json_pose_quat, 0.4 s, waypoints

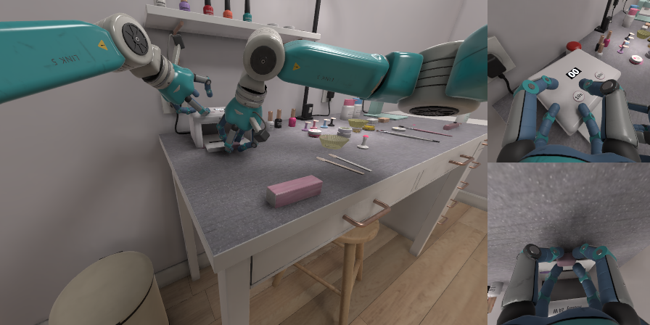R 553 -233 773, 47 6 -88, 67 63 40, 23, tips 0 -19 120, 17 0 120, 0 18 119, -22 0 122. L 655 -187 871, 53 -71 -46, -35 -68 64, 46, tips 0 29 123, 29 0 123, 0 -30 123, -31 0 123. Camera 159 -45 917, 80 -44 -41, -48 -88 0
{"right": {"position": [0.553, -0.233, 0.773], "rotation": [0.205, 0.409, 0.880, 0.131], "gripper": 0.023, "thumb": [0.000, -0.019, 0.120], "index": [0.017, 0.000, 0.120], "middle": [0.000, 0.018, 0.119], "ring": [-0.022, 0.000, 0.122]}, "left": {"position": [0.655, -0.187, 0.871], "rotation": [0.395, 0.854, -0.052, 0.334], "gripper": 0.046, "thumb": [0.000, 0.029, 0.123], "index": [0.029, 0.000, 0.123], "middle": [0.000, -0.030, 0.123], "ring": [-0.031, 0.000, 0.123]}}

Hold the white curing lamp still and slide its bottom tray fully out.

{"right": {"position": [0.516, -0.231, 0.772], "rotation": [0.204, 0.410, 0.880, 0.128], "gripper": 0.009, "thumb": [0.000, -0.003, 0.111], "index": [-0.006, 0.001, 0.105], "middle": [-0.003, -0.006, 0.105], "ring": [0.011, 0.001, 0.098]}, "left": {"position": [0.657, -0.184, 0.863], "rotation": [0.392, 0.856, -0.051, 0.333], "gripper": 0.055, "index": [0.030, 0.000, 0.123], "middle": [0.000, -0.039, 0.124], "ring": [-0.033, 0.000, 0.123]}}
